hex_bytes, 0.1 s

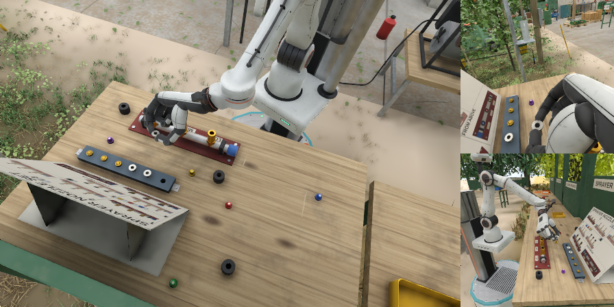R -162 655 477, -48 74 -47, -69 1 72, 6, tips 25 45 154, 26 83 157, 9 63 94, -14 59 84, -31 58 76. Camera 767, 8 83 55, 100 -9 0

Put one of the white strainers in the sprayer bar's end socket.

7BC8E17857F6801810FFF800800800800800800800800800800800800800800800
